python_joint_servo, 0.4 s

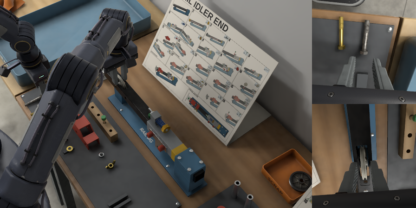R joints -32 58 3 62 -20 73 -48, 524 84 103, 0 0 -100, -100 -1 0, 22. L joints -6 12 -8 133 -33 35 25, 325 234 47, 6 0 -100, 0 100 0, 29. Torso joints 506. Base. Camera 54 -800 1206, 36 52 -78, 82 -57 0
right.servo_j([-0.566, 1.019, 0.050, 1.077, -0.347, 1.269, -0.839])
right.gripper.move(0.022)
left.servo_j([-0.099, 0.211, -0.134, 2.319, -0.570, 0.619, 0.431])
left.gripper.move(0.029)
torso.move(0.506)
base.move(0.000, 0.000, 0.000)

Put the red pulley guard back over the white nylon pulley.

right.servo_j([-0.600, 0.914, 0.061, 1.129, -0.336, 1.333, -0.816])
right.gripper.move(0.055)
base.move(0.000, 0.000, -0.001)
